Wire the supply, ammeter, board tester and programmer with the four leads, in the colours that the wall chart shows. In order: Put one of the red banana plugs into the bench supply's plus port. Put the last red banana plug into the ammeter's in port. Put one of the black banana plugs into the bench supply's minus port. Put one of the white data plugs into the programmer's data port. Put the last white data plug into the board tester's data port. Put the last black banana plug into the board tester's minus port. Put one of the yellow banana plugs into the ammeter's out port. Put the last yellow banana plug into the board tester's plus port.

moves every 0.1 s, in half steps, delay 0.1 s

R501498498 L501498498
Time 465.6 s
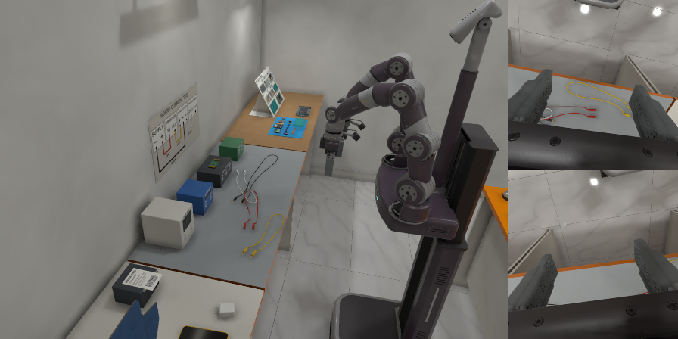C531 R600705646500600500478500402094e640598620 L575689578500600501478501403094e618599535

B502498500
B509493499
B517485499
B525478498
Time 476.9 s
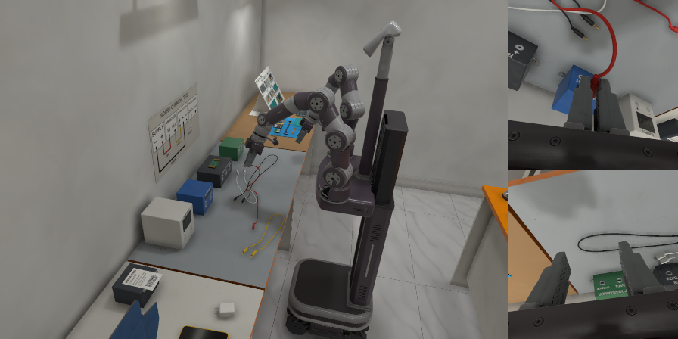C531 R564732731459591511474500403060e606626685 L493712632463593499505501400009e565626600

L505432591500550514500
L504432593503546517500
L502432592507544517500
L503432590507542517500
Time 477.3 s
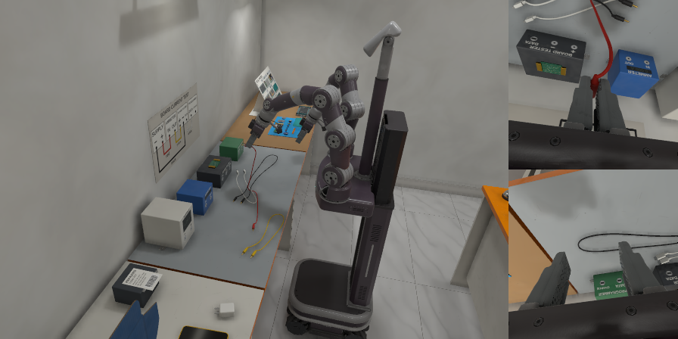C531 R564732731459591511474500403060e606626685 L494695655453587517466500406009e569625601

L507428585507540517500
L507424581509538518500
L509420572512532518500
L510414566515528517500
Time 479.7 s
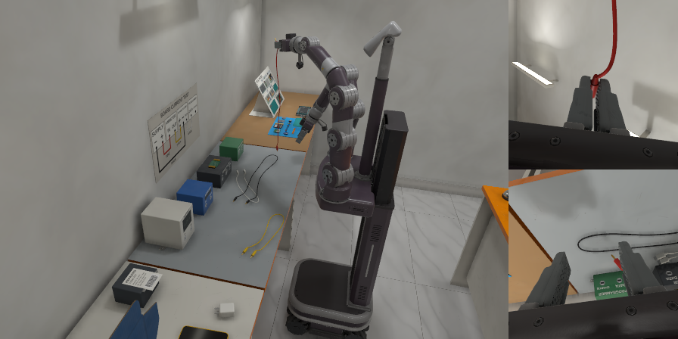C531 R564732731459591511474500403060e606626685 L526594692450517585414501449009e583620593

hold
hold
hold
hold
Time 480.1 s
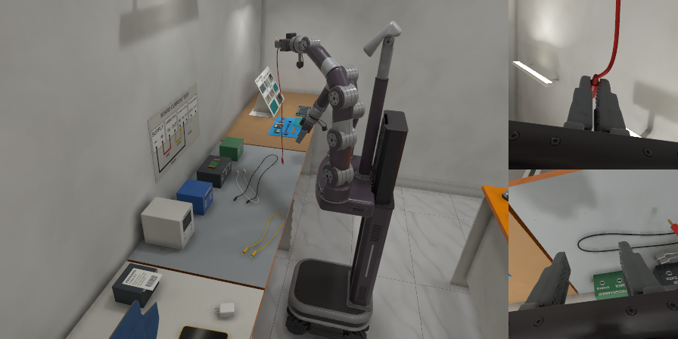C531 R564732731459591511474500403060e606626685 L526594692450517585414501449009e583620592

L500500497
hold
hold
hold
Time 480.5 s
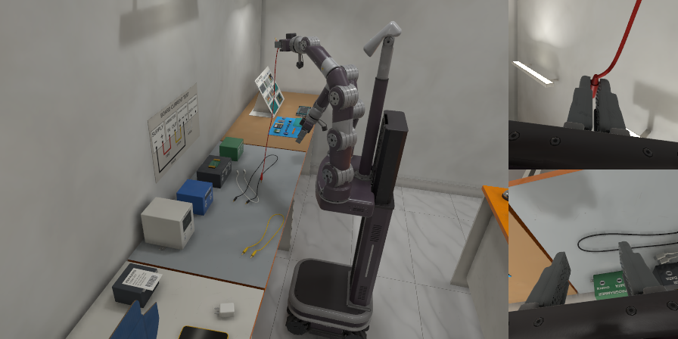C531 R564732731459591511474500403060e606626685 L526594692450517585414501449009e583620592

hold
hold
hold
hold
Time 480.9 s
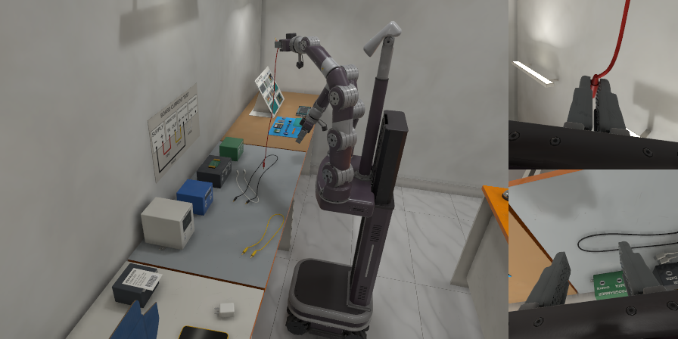C531 R564732731459591511474500403060e606626685 L526594692450517585414501449009e583620592

hold
hold
hold
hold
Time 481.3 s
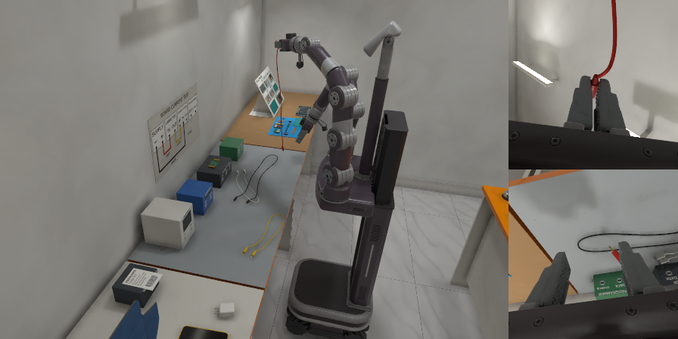C531 R564732731459591511474500403060e606626685 L526594692450517585414501449009e583620592

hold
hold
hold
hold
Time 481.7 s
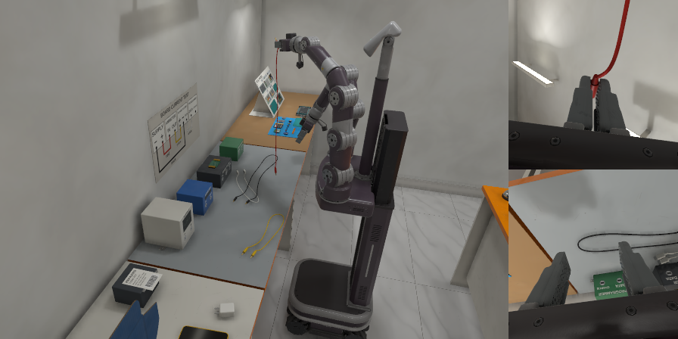C531 R564732731459591511474500403060e606626685 L526594692450517585414501449009e583620592

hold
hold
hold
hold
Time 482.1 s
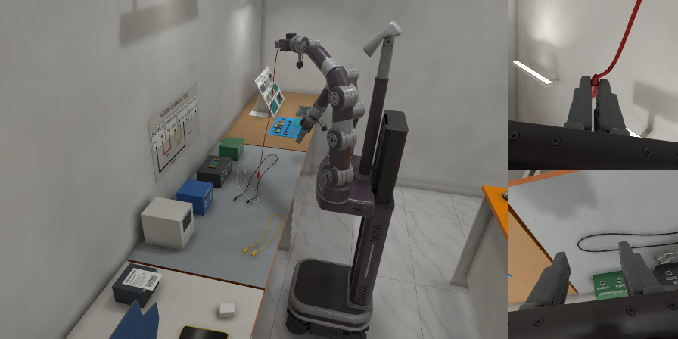C531 R564732731459591511474500403060e606626685 L526594692450517585414501449009e583620592

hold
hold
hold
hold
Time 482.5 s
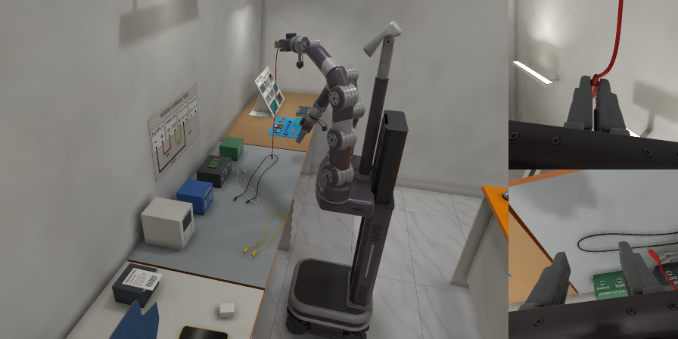C531 R564732731459591511474500403060e606626685 L526594692450517585414501449009e583620592

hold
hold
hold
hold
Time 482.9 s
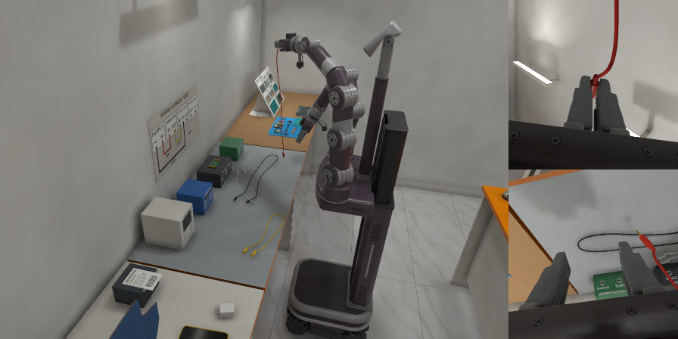C531 R564732731459591511474500403060e606626685 L526594692450517585414501449009e583620592

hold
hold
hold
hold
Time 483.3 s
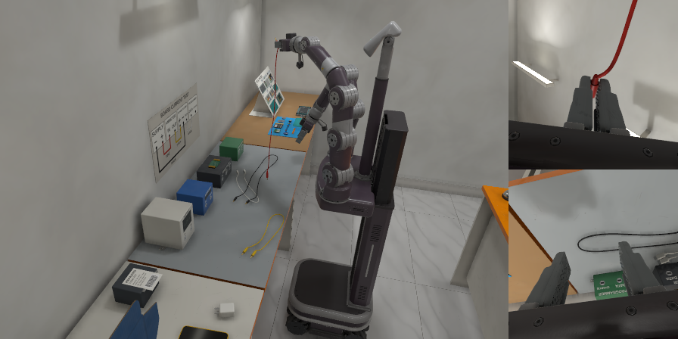C531 R564732731459591511474500403060e606626685 L526594692450517585414501449009e583620592

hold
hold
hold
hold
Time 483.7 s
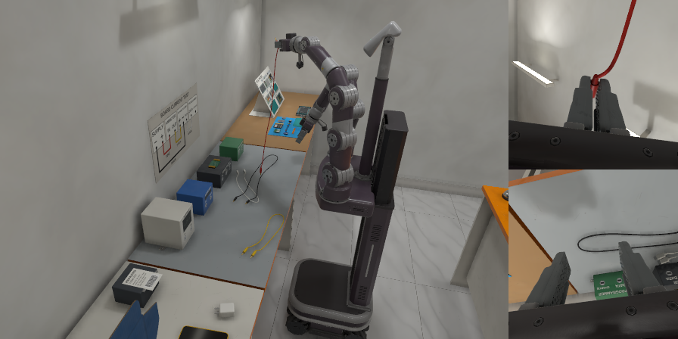C531 R564732731459591511474500403060e606626685 L526594692450517585414501449009e583620592

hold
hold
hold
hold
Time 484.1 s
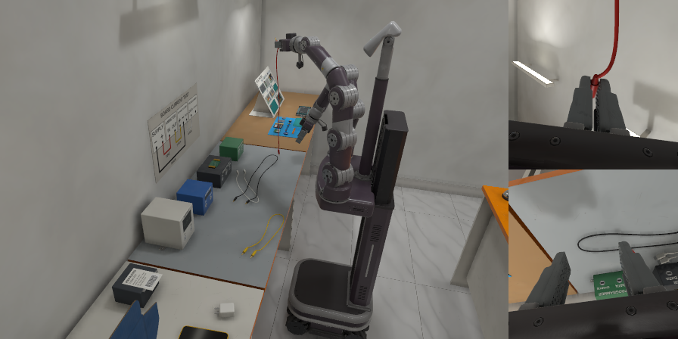C531 R564732731459591511474500403060e606626685 L526594692450517585414501449009e583620592

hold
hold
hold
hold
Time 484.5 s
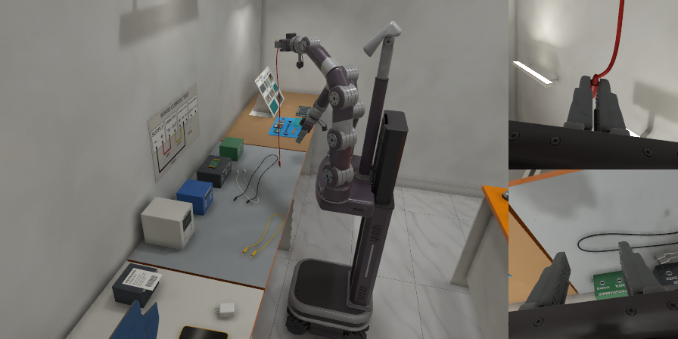C531 R564732731459591511474500403060e606626685 L526594692450517585414501449009e583620592

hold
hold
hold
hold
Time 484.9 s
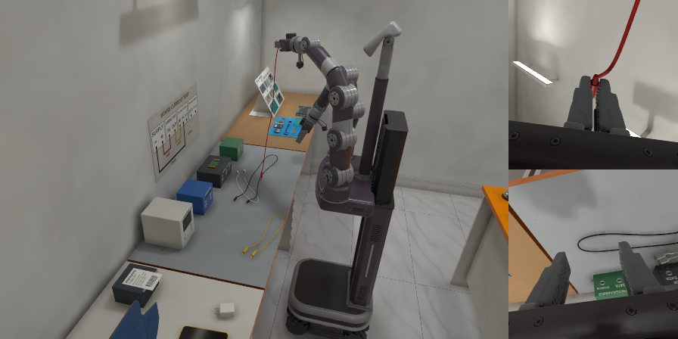C531 R564732731459591511474500403060e606626685 L526594692450517585414501449009e583620592

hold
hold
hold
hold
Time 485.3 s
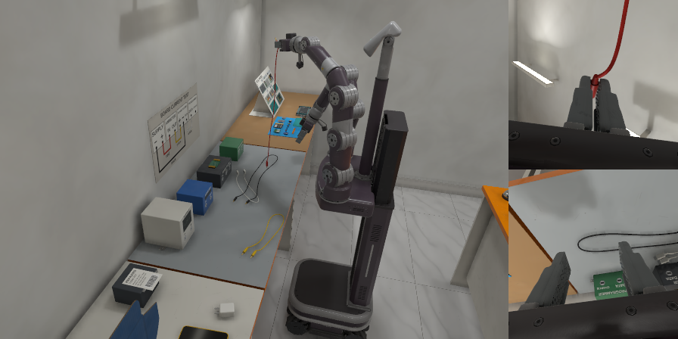C531 R564732731459591511474500403060e606626685 L526594692450517585414501449009e583620592

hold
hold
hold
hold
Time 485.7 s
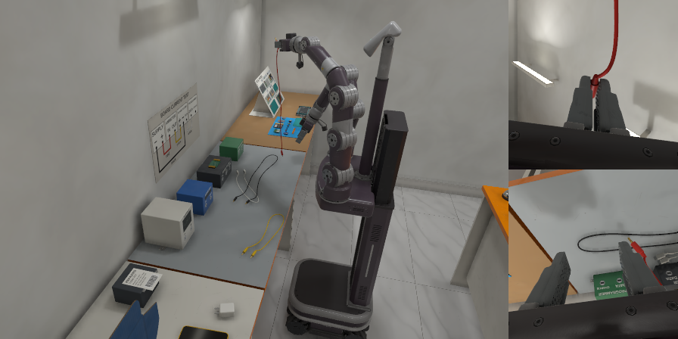C531 R564732731459591511474500403060e606626685 L526594692450517585414501449009e583620592

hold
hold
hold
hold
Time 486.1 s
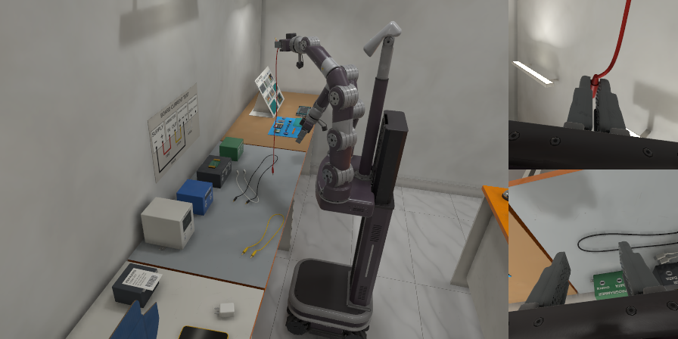C531 R564732731459591511474500403060e606626685 L526594692450517585414501449009e583620592

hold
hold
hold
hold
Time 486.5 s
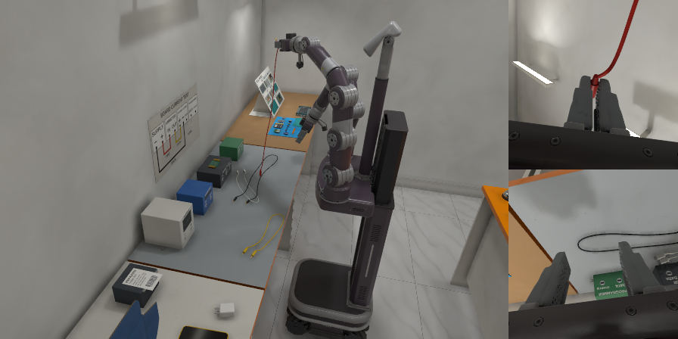C531 R564732731459591511474500403060e606626685 L526594692450517585414501449009e583620592

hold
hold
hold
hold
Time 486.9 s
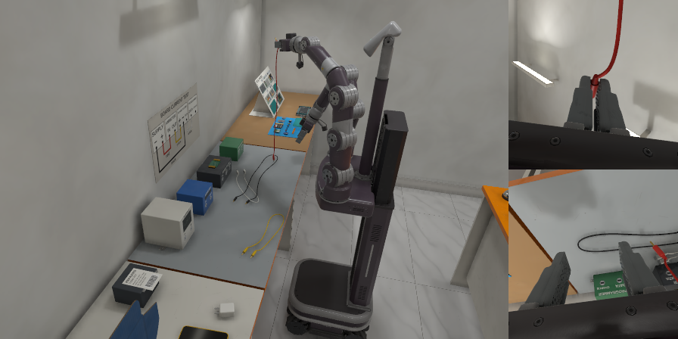C531 R564732731459591511474500403060e606626685 L526594692450517585414501449009e583620592

L496522492494498498500
L490550486489496495500
L485576483485494490500
L482596480480490486500
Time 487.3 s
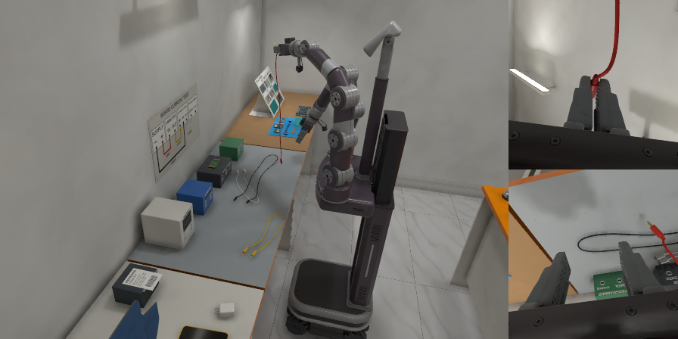C531 R564732731459591511474500403060e606626685 L524604690449525582415500447009e584620590

L479606478477488484500
L479608474477488484500
L477604467478488482500
L473602462480486483500
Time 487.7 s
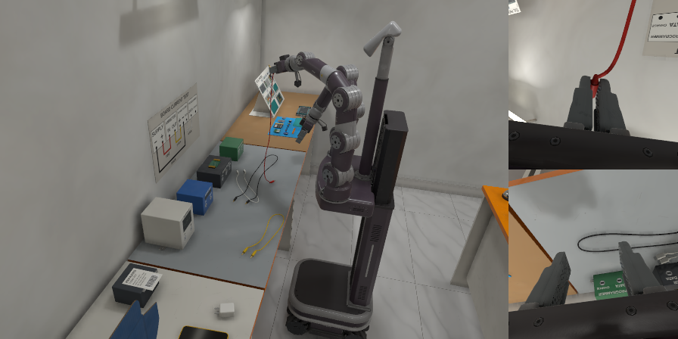C531 R564732731459591511474500403060e606626685 L518631684446546570421501438009e585620588

L472596456481486485500
L471594448481484485500
L468590441483482486500
L464584436485482487500
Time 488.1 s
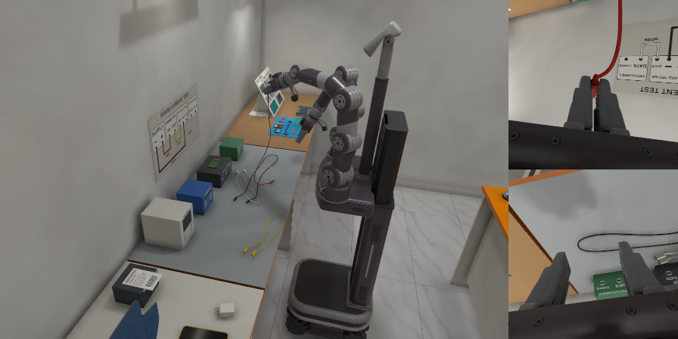C531 R564732731459591511475500403060e606626685 L512649674444559558428501430009e586621587

L463580430488482486500
L464576429489482488500
L463576428489482488500
L462574425489480488500
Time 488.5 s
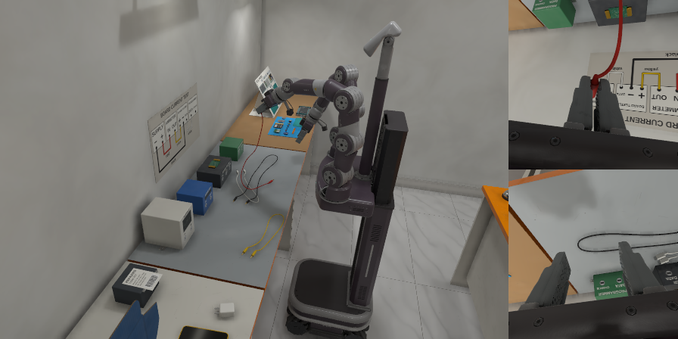C531 R564732731459591511475500403060e606626685 L504668659444569545438501422009e586621587

L462572425489480488500
L463574428490482486500
L463574428492482487500
Re500502500 L464576426492480487500e468498514
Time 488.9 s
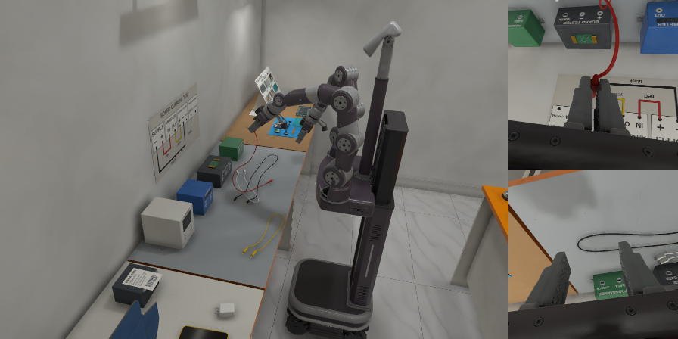C531 R564732731459591511474500403060e606626685 L495684643446578533450501414009e582622589

L462574425492482487500
L461572427492484487500
L461572427494484488500
L463570428494486491500
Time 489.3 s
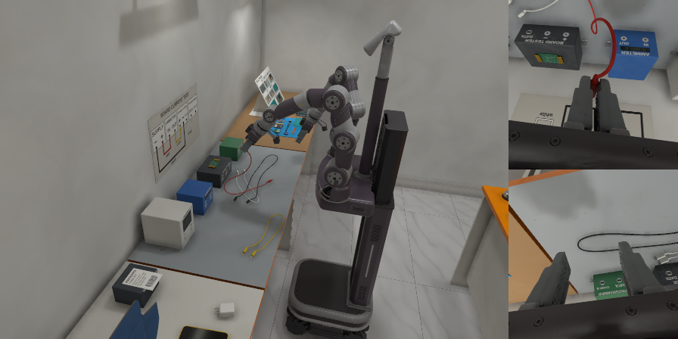C531 R564732731459591511474500403060e606626685 L487701627451584522461501408009e572623592

L461570427494488491500
L461570427496490492500
L458568427496492492500
L458566427497494493500
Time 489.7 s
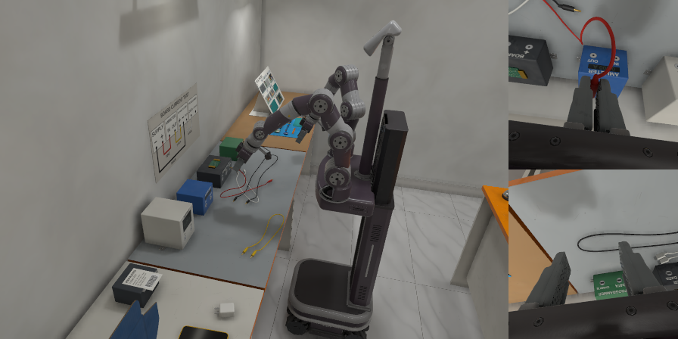C531 R564732731459591511475500403060e606626685 L478717612456589516468501405009e559627591

L457568426496496495500
L458566427496496495500
L458566427498496496500
L458566427498496496500
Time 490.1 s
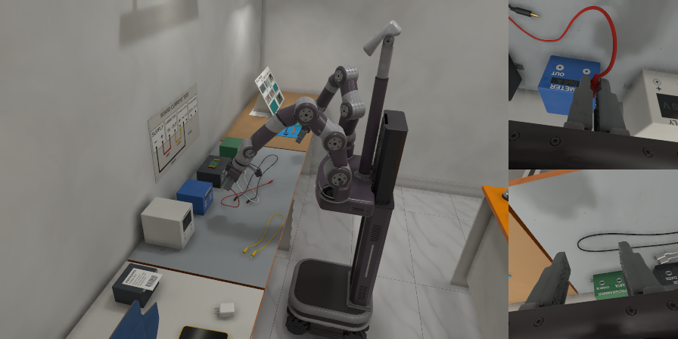C531 R564732731459591511475500403060e606626685 L467734594461591513471501404009e544636587

L458566427498496496500
L459566430498496496500
L460558443497496498500
L459550457497496498500
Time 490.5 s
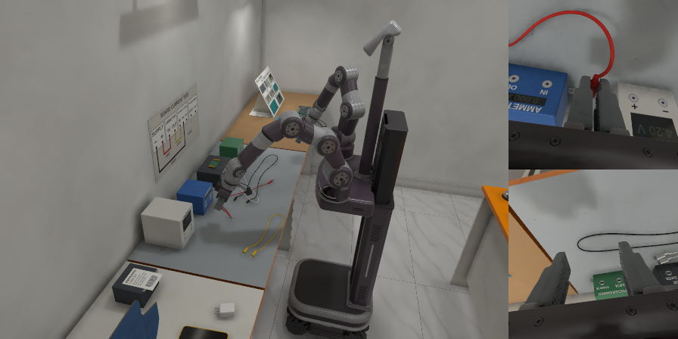C531 R564732731459591511475500403060e606626685 L459747581464593511474501403009e531647580

L464536478
L472522495
L484508501
hold
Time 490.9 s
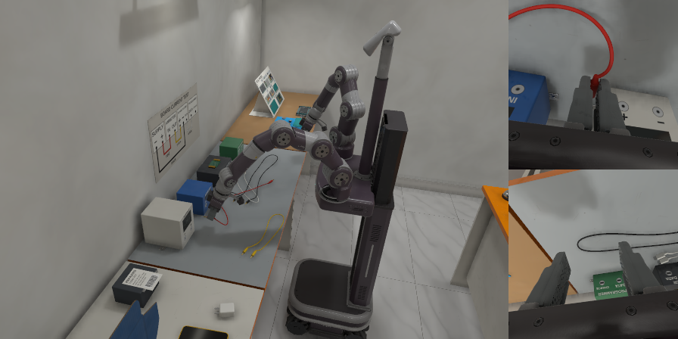C531 R564732731459591511474500403060e606626685 L453753579465593510475501403009e525654579

hold
hold
L500498500
hold
L502498501
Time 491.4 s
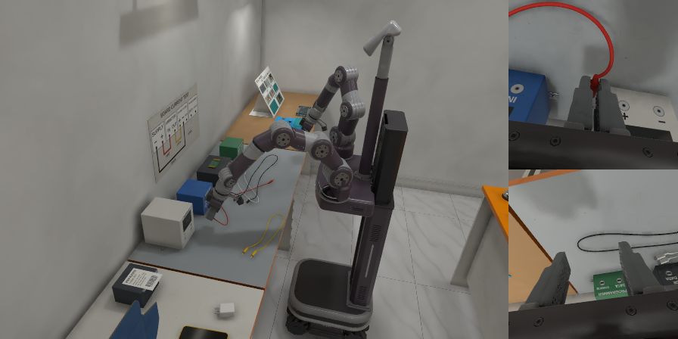C531 R564732731459591511474500403060e606626685 L453753579465593510475501403009e525654579

L503496502
hold
hold
hold
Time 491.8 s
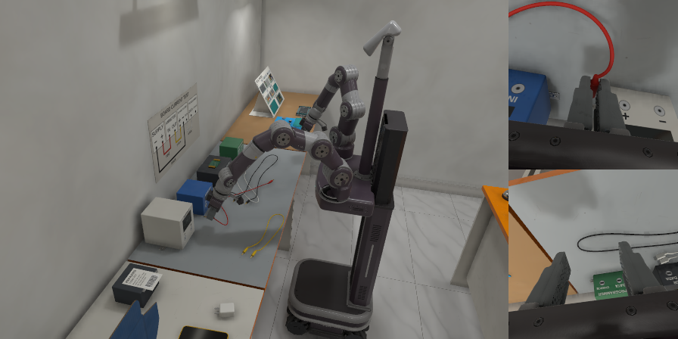C531 R564732731459591511474500403060e606626685 L453752579464593510475501403009e525654579

L495504487
L488510472
L484516457
L479518449
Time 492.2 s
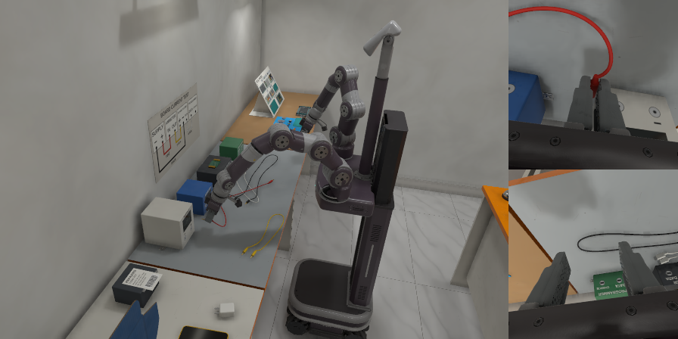C531 R564732731459591511474500403060e606626685 L450755573465593510475501403009e523657575

L479518454
L479514461
L480508476
L481502492
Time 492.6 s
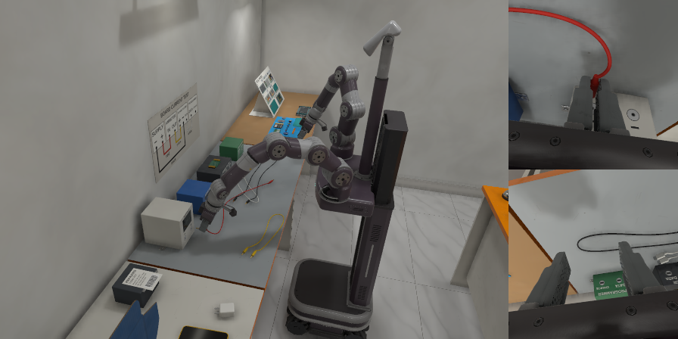C531 R564732731459591511474500403060e606626685 L445758565465593510475501403009e519664571

L486498502
L488496504
L489498505
L491498503
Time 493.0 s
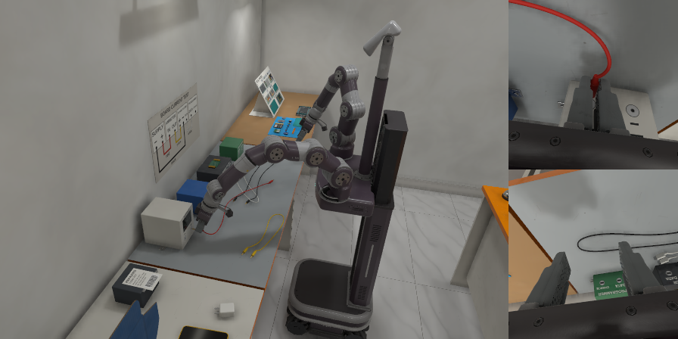C531 R564732731459591511474500403060e606626685 L442758566464593510475501403009e518666571

L491498503
L489498502
R500500500 L489498502
hold
